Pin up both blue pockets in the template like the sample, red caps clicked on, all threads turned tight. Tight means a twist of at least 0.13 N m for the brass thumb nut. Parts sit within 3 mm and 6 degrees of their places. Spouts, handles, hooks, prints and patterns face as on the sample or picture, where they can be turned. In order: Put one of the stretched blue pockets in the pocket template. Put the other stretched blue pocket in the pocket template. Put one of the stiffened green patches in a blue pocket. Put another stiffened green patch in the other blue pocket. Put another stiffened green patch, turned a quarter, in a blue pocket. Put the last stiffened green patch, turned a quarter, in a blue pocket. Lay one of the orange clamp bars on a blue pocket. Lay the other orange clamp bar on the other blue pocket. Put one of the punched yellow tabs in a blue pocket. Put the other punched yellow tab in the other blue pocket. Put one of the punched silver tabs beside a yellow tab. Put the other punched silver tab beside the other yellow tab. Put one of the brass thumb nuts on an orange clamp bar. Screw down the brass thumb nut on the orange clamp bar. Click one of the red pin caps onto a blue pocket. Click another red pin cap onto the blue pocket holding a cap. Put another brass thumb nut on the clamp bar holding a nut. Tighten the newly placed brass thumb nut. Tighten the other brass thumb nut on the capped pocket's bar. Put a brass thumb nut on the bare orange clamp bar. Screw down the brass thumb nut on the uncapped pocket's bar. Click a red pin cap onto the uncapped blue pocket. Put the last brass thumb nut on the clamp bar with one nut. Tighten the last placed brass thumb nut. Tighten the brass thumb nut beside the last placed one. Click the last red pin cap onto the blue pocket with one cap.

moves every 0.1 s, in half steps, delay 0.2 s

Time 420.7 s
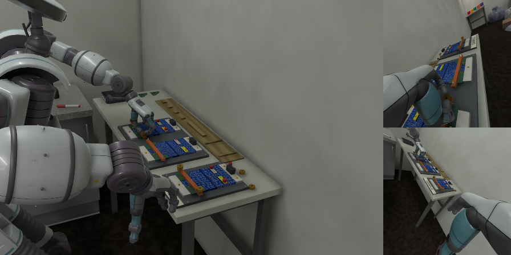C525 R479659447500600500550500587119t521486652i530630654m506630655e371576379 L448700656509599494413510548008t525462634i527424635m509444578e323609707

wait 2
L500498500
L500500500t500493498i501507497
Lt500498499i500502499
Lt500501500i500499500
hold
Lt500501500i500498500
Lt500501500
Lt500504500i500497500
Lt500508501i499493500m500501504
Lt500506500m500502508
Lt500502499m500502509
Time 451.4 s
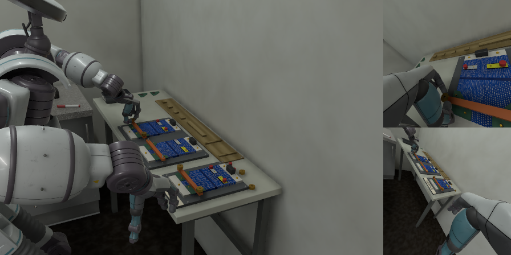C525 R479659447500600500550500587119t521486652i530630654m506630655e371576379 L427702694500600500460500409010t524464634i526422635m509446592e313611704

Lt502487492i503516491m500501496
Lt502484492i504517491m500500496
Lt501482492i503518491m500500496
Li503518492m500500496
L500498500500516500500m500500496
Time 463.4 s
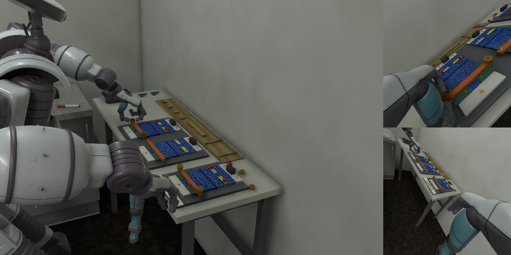C525 R479659447500600500550500587119t521486652i530630654m506630655e371576379 L428702694499600500405499469014t525466633i526417635m509446592e300601700

L500500500502422499500
L497500499503408501500e562544520
L497500497503416501500
L499498498503450501500
L499502498
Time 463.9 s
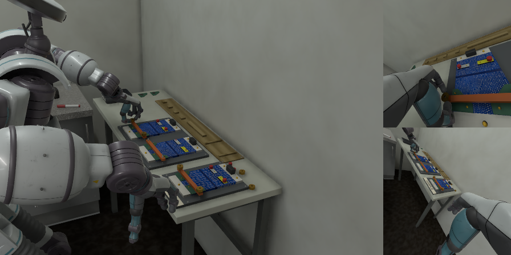C525 R479659447500600500550500587119t521486652i530630654m506630655e371576379 L427702694501600500447500415014t525466633i526417635m509446592e307608703

hold
Lt499497500i500503500
Lt499494500i500506500
Lt500491500
Li500505500
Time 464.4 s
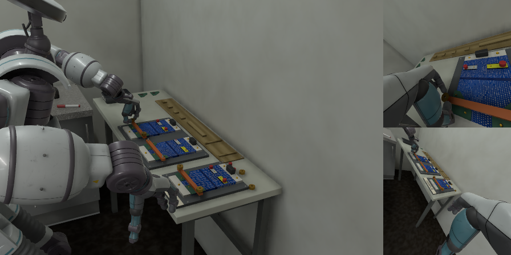C525 R479659447500600500550500587119t521486652i530630654m506630655e370576379 L427702694500600501460501408012t524465633i526419635m509446592e313611704

Lt501501499i501502499
Lt501494496i502510495m500500497
Lt502487492i503516491m500501496
Lt502484492i503517491m500500496
Lt502482492i503518491m500500496
Lm500500496
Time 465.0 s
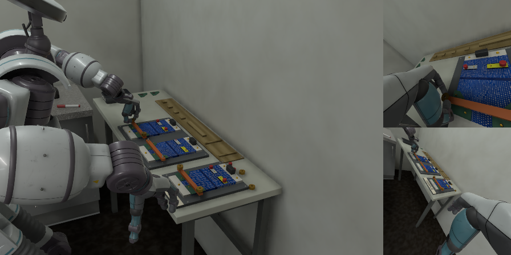C525 R479659447500600500550500587119t521486652i530630654m506630655e370576379 L427702694500600501460501408007t524462632i526423635m509446590e313611704

L500500500500514500500m500500496
L501500502500542500500m500500496
L503500501500564500500
L503500501498572501500m500500496
L502500499498574501500
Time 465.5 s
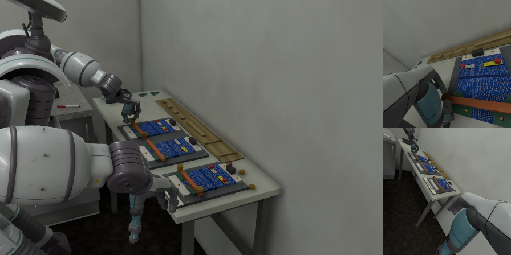C525 R479659447500600500550500587119t521486652i530630654m506630655e371576379 L427702694500600501448501415006t526462633i526424635m509446584e310609703

L501500502498572501500
L499498504497568499500t498484493m500498498
L500498506497560497500
L498500507497554499500
L499498509499550498500t496485493i503514492
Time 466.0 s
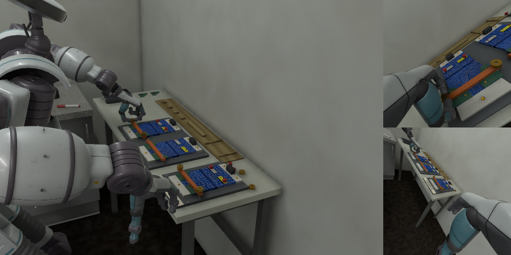C525 R479659447500600500550500587119t521486652i530630654m506630655e370576379 L428702693498600501407499464005t529460632i526425635m509445579e301602700

L500498511497548499500t495488494i503513493
L501498510497548499500
L501498510498548501500t496490495i502511494
L502498512498550501500t496491496i501510495
L504498511498554501500t496493496i501509495
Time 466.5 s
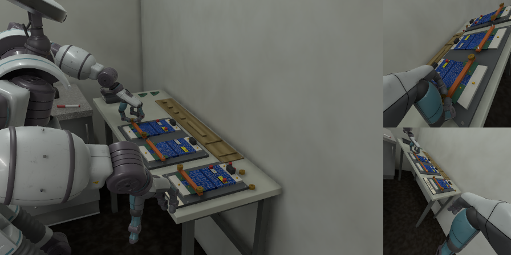C525 R479659447500600500550500587119t521486652i530630654m506630655e370576379 L428703693500600502401499510002t530458632i528427634m509444578e300602700

L504498511496560501500t495494497i501508496
L506496511496568501500t494496497
L508496510496572501500t494497498i501505497
L508494510498574501500t493499499i501504498e561528517
L510494509498574501500t492497500i501507498
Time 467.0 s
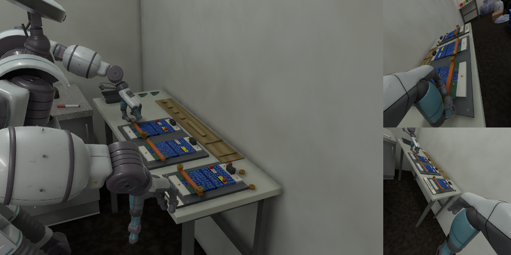C525 R479659447500600500550500587119t521486652i530630654m506630655e371576379 L428703692500600502419499559000t532455631i527428634m509444578e307606703

L512494509497574503500i501506498
L512496509497554503500i501506498
L514496510499526503500t491501501i501504499
Lm500500501
Lt490504502i500502500m500501502
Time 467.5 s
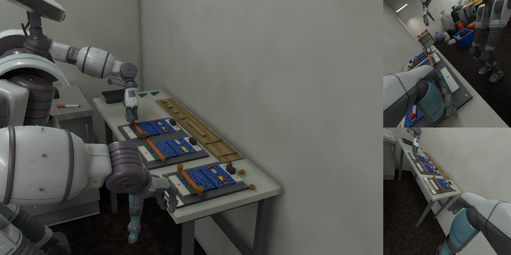C525 R479659447500600500550500587119t521486652i530630654m506630655e371576379 L427703692501600501468499595000t535451631i528431634m509444578e320613706

Lt493505502m500501504
Lt493506501i500500499m500501504
Lt492511502i499493500m500501507
Lt492515503i498487500m500500508
Lt492514503i498487500m500499508
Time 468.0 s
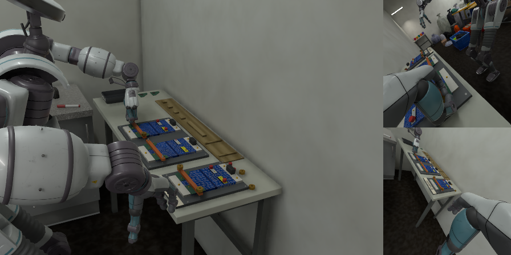C525 R479659447500600500550500587119t521486652i530630654m506630655e371576379 L427703692501600501471499596000t536451632i527430636m509445582e321614706

Lt492510501i499490499m500500506
Lt493506499i500496500
Lt496501499i500499500
Lt499499499
L498492501
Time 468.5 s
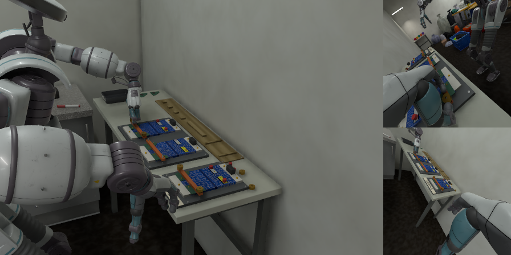C525 R480659447500600500550500587119t521486652i530630654m506630655e371576379 L430702693500600501472499596019t525470634i526415635m509446593e323614706

L500480500
L500474500t501499500
L499474498
L499482498
L500492500
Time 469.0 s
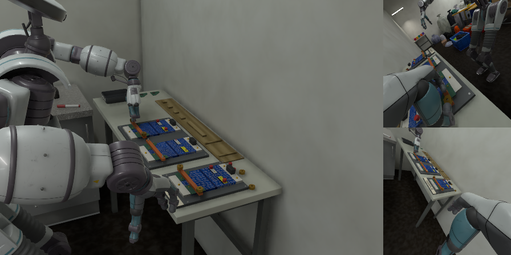C525 R479659447500600500550500587119t521486652i530630654m506630655e371576379 L429699693500600501472499596018t524469633i525415635m509446593e321613706

hold
hold
L504500499
L515498488
L531498474
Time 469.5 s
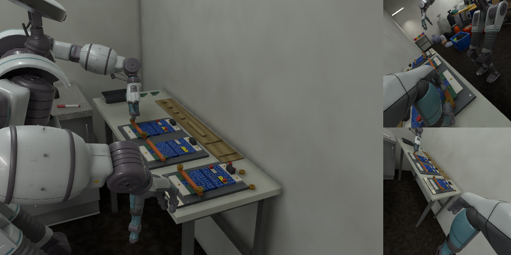C525 R479659447500600500550500587119t521486652i530630654m506630655e371576379 L429697693500600501471499596018t524468633i525415635m509446593e321613706

L552500456500498500500
L567500444498496501500e553518507
L576498439e564516507
L577498437499498498500t500501500e567522504
L577498435499496498500
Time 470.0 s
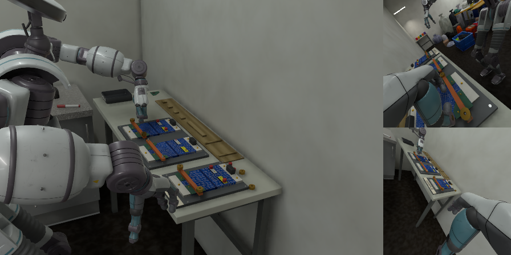C525 R479659447500600500550500587119t521486652i530630654m506630655e371576379 L441697683499600500470500595017t524468633i525415635m509446593e329616707

L575500435
L575498437499496498500
L577500437
L577498437499498498500e576516492
L577500435499498498500e579514489
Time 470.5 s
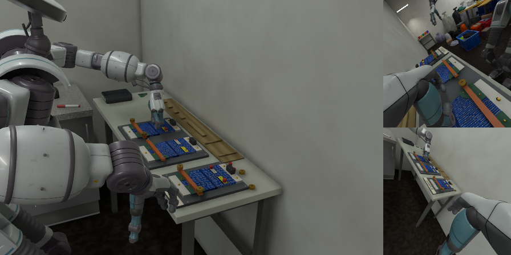C525 R479659447500600500550500587119t521486652i530630654m506630655e371576379 L462696666500600500467500594018t524469634i525415635m509446593e348623708

L577498437499496498500e578514485
L575500437e576520482
L575498437499496498500e577516479
L577500437e579514476
L577496437499496498500e580512474
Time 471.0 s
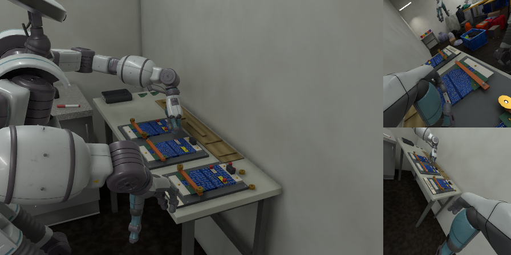C525 R479659447500600500550500587119t521486652i530630654m506630655e371576379 L483696650500600499465501594018t524469634i525415635m509446593e370628704

L575500435e579512470
L575498435499498498500e577510466
L577498435499498498500e578508464
L575500437499496498500e577508460
L575500437e574508457
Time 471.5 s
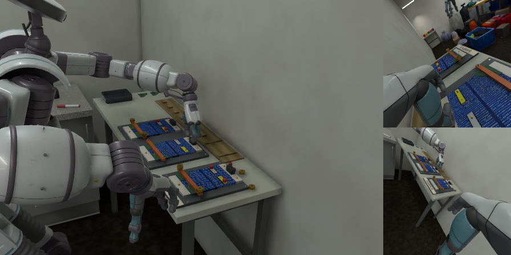C525 R479659447500600500550500587119t521486652i530630654m506630655e371576379 L505696633500600498462502593018t524469634i525415635m509446593e392631696

L577496437499496498500e574504453
L577500435499496498500e574504451
L577498437e572502447
L575500437501498497500e571504443
L575500437501496497500e568502440
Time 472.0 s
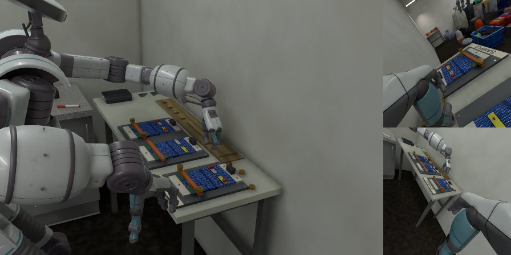C525 R479659447500600500550500587119t521486652i530630654m506630655e371576379 L526696616501600497459503591018t524469634i525415635m509446593e414633684

L575500435499496498500e567500436
L574498438499496498500e565498432
L570500441e558498431
L561504451501498497500e548500438
L547512460501496497500e535502449
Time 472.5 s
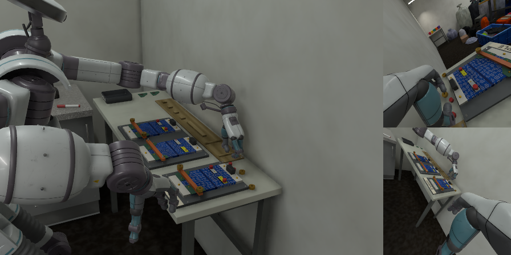C525 R479659447500600500550500587119t521486652i530630654m506630655e371576379 L546696599501600497457503590018t524469634i525415635m509446593e433633667

L533528473e522512460
L521538482499500498500e516518467
L509546490e507522478
L506536498
L503520501
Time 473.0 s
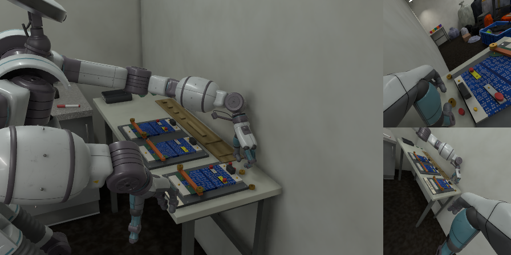C525 R479659447500600500550500587119t521486652i530630654m506630655e371576379 L556702591501600497456503590018t524469634i525415635m509446593e443635653

hold
hold
hold
L497514499499500498500
L495524498
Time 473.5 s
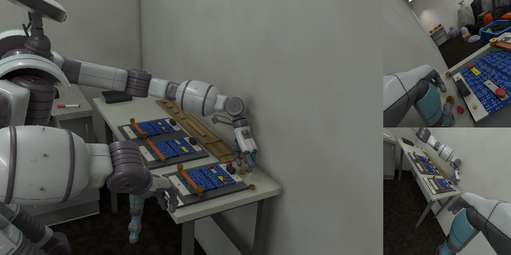C525 R479659447500600500550500587119t521486652i530630654m506630655e370576379 L557706591502600497456503590018t524469634i525415635m509446593e443637651

L496526499
L500514500
L500508500
hold
hold
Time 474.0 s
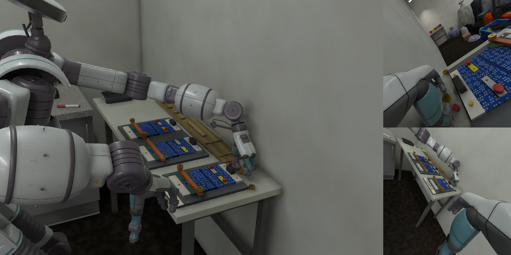C525 R479659447500600500550500587119t521486652i530630654m506630655e370576379 L556710590503600497456504590018t524469634i525415635m509446593e442640651

L500500500t500496500i500503500
Lt500493500i501507500
Lt500490500i501510500
Lt500491500i501505500
Lt500503500i500500499
Lt500503498i500503498m500500498
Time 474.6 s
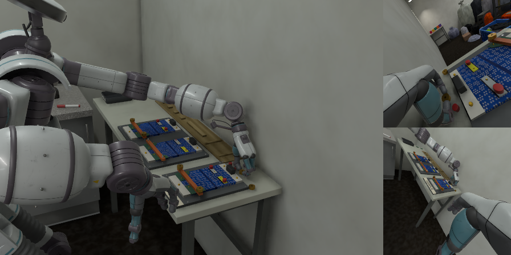C525 R479659447500600500550500587119t521486652i530630654m506630655e370576379 L556711590503600497456504590008t524462634i526422636m509446593e442640650

Lt501500497i501507497m500501496
Lt501495497i501507497
Li501505498m500500496
Lt500492498i501507498m500500496
Lm500500496
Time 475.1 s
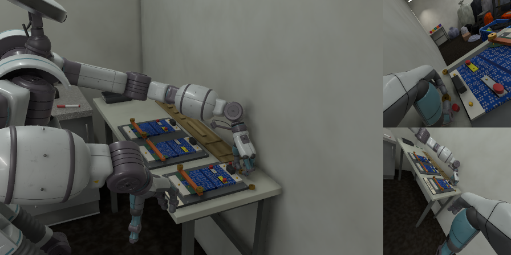C525 R479659447500600500550500587119t521486652i530630654m506630655e370576379 L556711590503600497456504590008t525464632i527424634m509447589e442640650

Li501508497m500500496
Lt500492497i501509496m500500496
L500490500m500500496
L500470500
L492446501i502509496m500499497e496470525
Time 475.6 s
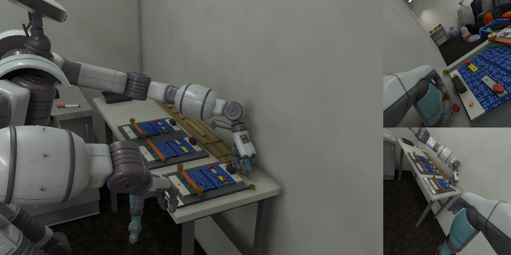C525 R479659447500600500550500587119t521486652i530630654m506630655e370576379 L556711590503600497456504590007t524463633i526424635m509446583e442640650

L478424504e487460541
L463426509500496500500e473464556
L447446512500490500500e460474567
L447474512498482501500e455484565
L465486508498472501500
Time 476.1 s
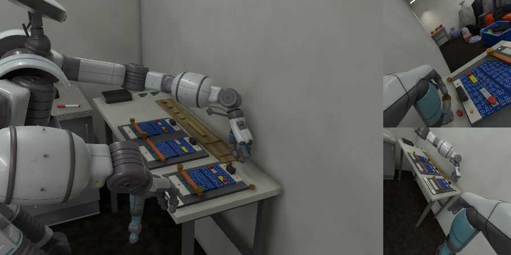C525 R479659447500600500550500587119t521486652i530630654m506630655e370576379 L551695591503600497454504589008t524463633i527424636m509445579e439633659

L478494504500464500500
L484500502500462500500
L474500505498464501500
L458500508499464498500t501492498m500499499
L446498510499462498500
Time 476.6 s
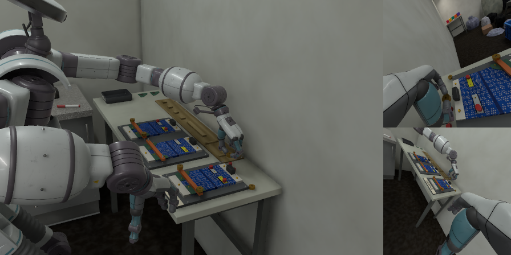C525 R479659447500600500550500587119t521486652i530630654m506630655e370576379 L542692593504600498430504572008t524463633i527424636m509445579e430628672

L443498512500462500500
L443500512500464500500
L444502509500464500500
L445500511500462500500
L445500511500462500500
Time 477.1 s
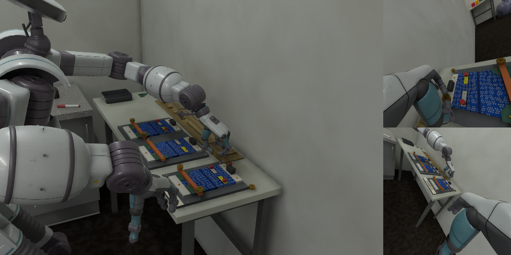C525 R479659447500600500550500587119t521486652i530630654m506630655e370576379 L527692596506600500410505544008t525463633i527424636m509444578e418627682

L445500511500462500500e469516515
L442502510500462500500e474516511
L444500509500462500500
L444502509501464502500
L445500511503464501500
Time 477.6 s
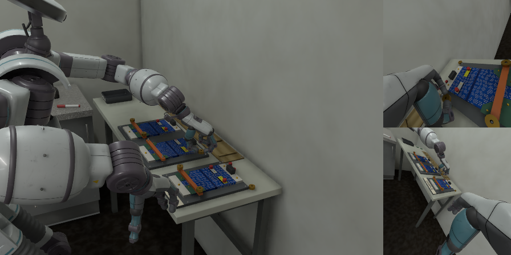C525 R479659447500600500550500587119t521486652i530630654m506630655e370576379 L512692598507600501401506510008t525463633i527424636m509444578e408633688

L444502509503462501500
L444502509501462502500e492518496
L444502509501462502500e496514495
L444502509503464501500e498518494
L442504510503464501500e500522489
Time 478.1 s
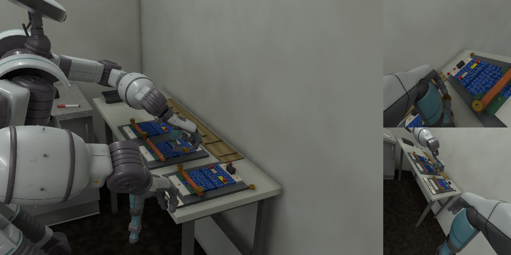C525 R479659447500600500550500587119t521486652i530630654m506630655e370576379 L497692601506600503403507475008t525463633i527424636m509444578e403639689

L442504510501462504500e502524489
L445502511501462504500e504524486
L448502510501464502500e505524483
L453502506503464501500e510524481
L460506506503470503500
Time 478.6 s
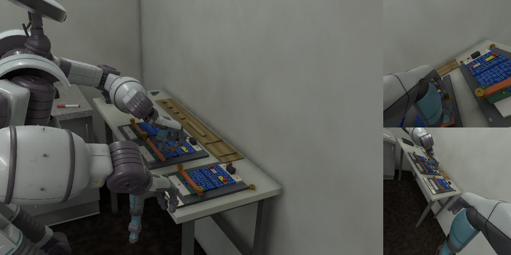C525 R479659447500600500550500587119t521486652i530630654m506630655e370576379 L482692604506600504418507443008t525463633i527424636m509444578e401645687

L467512503501480504500
L478522504501488504500
L488532502
L496530501
L500516500
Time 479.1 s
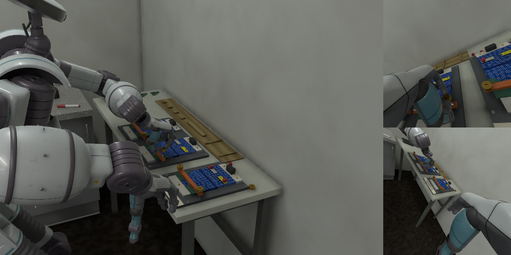C525 R479659447500600500550500587119t521486652i530630654m506630655e371576379 L473695605504600506431507428008t525463633i527424636m509444578e401651684

hold
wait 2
L500500500
L500502500502500499500
L500504500
L500508500
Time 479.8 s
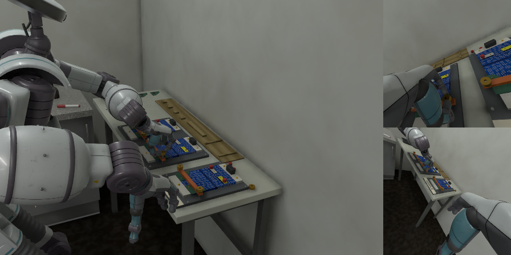C525 R479659447500600500550500587119t521486652i530630654m506630655e371576379 L473698605503600506431507428008t525463633i527424636m509444578e400653684

L500512500
L500514500500502500500e497498503
L500510500500516500500e487484517
L503502501500530500500e474474528
L503502501498538501500
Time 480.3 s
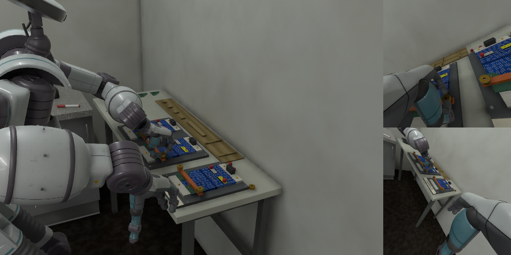C525 R479659447500600500550500587119t521486652i530630654m506630655e371576379 L473701605504600507430508429008t525463633i527424636m509444578e400653683

L503502501497538499500
L502502499499538498500e465468534
L502502499500538500500
L503502501498540501500
L503502501498538501500
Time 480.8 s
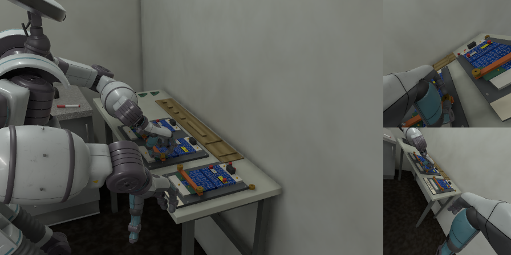C525 R479659447500600500550500587119t521486652i530630654m506630655e371576379 L473701605506600506412508454008t525463633i527424636m509444578e392646691

L503502501498538501500t501493498i501510495e466468525
L503502501498538501500
L503502501498538501500
L502502499498538501500
L502502499500540500500e477466519
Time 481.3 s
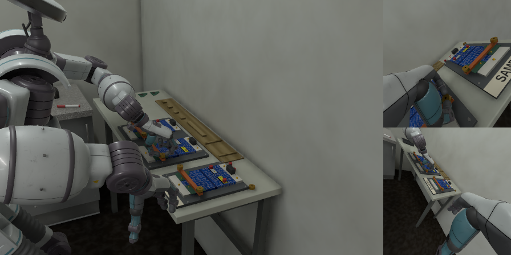C525 R479659447500600500550500587119t521486652i530630654m506630655e370576379 L473701605507600503401507488008t525463633i526425635m509444578e383637698

L502502499499540498500
L502502499498538501500
L502502499498538501500
L502502499498538501500e495462510
L502502499498538501500
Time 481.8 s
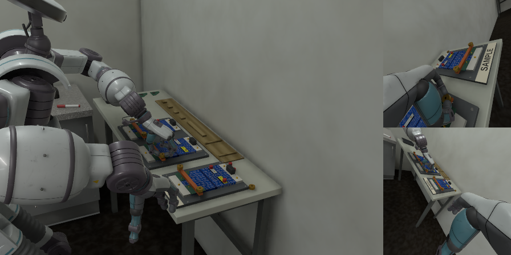C525 R479659447500600500550500587119t521486652i530630654m506630655e370576379 L474701605507600501403507524008t525463633i526425635m509444578e377629702

L502502499500538500500
L502502499500538500500
L502502499501538502500
L502502499499536503500
L500498500498522501500e516466498
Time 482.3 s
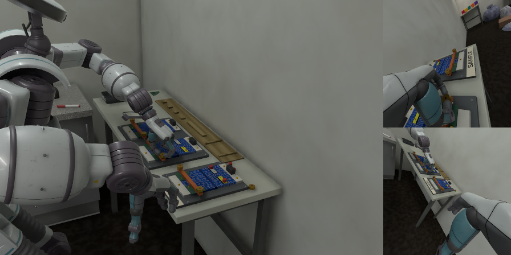C525 R479659447500600500550500587119t521486652i530630654m506630655e370576379 L474701604507600498418507556008t526463633i527425635m509444578e377619704

L500496500
L500494500
L500494500
L500494500
hold
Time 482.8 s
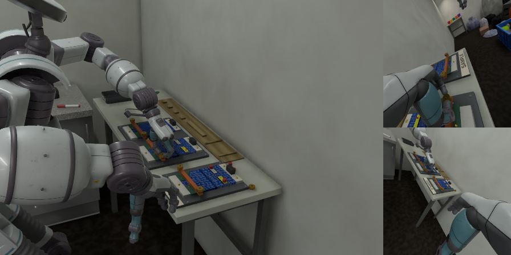C525 R479659447500600500550500587119t521486652i530630654m506630655e370576379 L474701604507600496428507569008t526463634i526425636m509444578e380612704

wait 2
L500498500
L500502500t499494498i501507496
Lt500498499i501502499
Lt500501500i500499500
hold
Lt500501500i500499500
Lt500501500i500498500
Lt500503500i499496500
Lt500507500i499491500m500501504
Lt499506500m500501507
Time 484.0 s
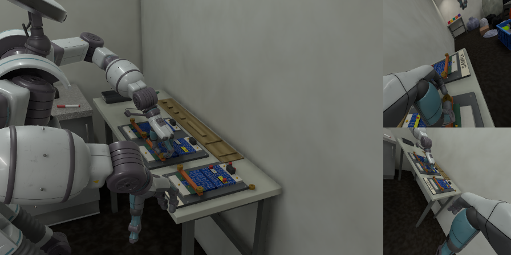C525 R479659447500600500550500587119t521486652i530630654m506630655e370576379 L474700604507600496428507569011t526465634i527424635m509444578e380612704

Lt498502500m500500507
Lt499497500i499500500m500500508
L500494500i500501500m500500507
L500488500t500497499m500500506
L500484500
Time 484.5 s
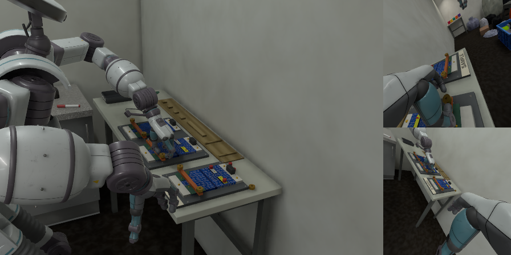C525 R479659447500600500550500587119t521486652i530630654m506630655e370576379 L474701604506600496428507569020t524470634i525415635m509445587e380612704

L498486501503498501500
L496492501505488502500
L494496502508478504500
L493500505508472504500
L493500505510470503500
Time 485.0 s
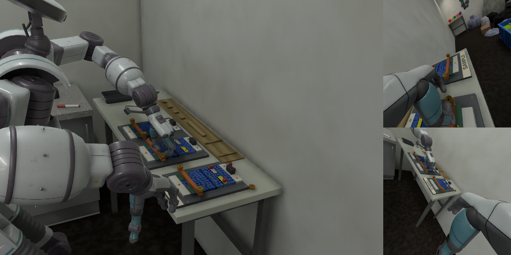C525 R479659447500600500550500587119t521486652i530630654m506630655e370576379 L474697605506600498425506566016t525467633i526416635m509445593e380612705

L493500505510470503500
L494498502510472503500e516512492
L495500504510472503500
L495500504510474503500
L497500503507482502500
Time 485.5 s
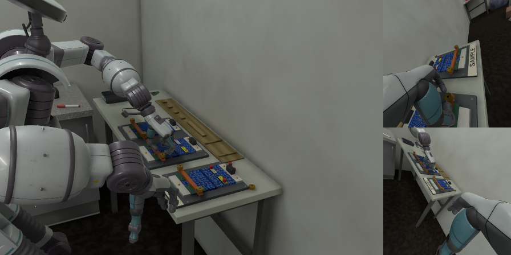C525 R479659447500600500550500587119t521486652i530630654m506630655e370576379 L472697606501600507410498544016t525467633i526416635m509445593e381617704

hold
hold
hold
hold
L499508498500502500500
L497514497
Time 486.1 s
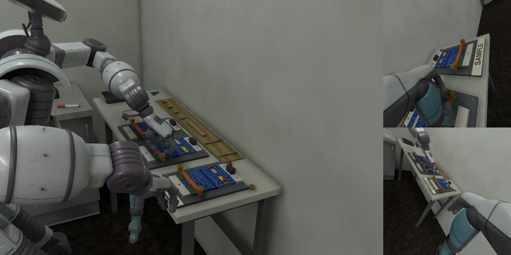C525 R479659447500600500550500587119t521486652i530630654m506630655e371576379 L471697607499599511405495532016t525467633i526416635m509445593e384619703

L492512490
L484506484
L478506491e496500501
L473506503
L481506517
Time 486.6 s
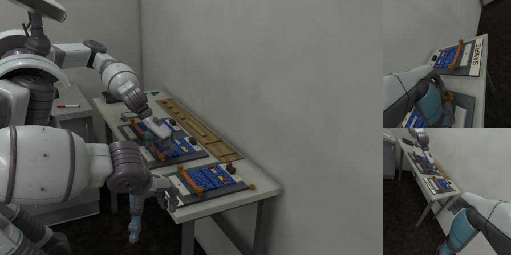C525 R479659447500600500550500587119t521486652i530630654m506630655e371576379 L470699605499599511405496532016t525467633i526417634m509445593e384620702

L490506527
L504506530
L518506526i499499502
L525504510
L528504496i499496503
